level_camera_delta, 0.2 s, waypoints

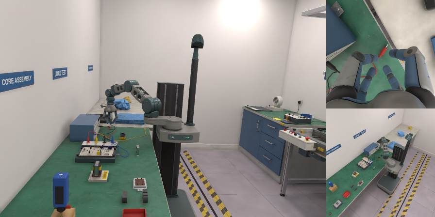R -440 549 2106, 2 100 -4, 94 -1 33, 25, tips 0 -22 158, 43 0 157, 0 22 157, -32 0 157. Base. Camera 607, 1 18 98, 100 -6 0

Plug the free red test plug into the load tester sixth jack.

R500498501496473499501t500500500i500500500m500500500r500500500
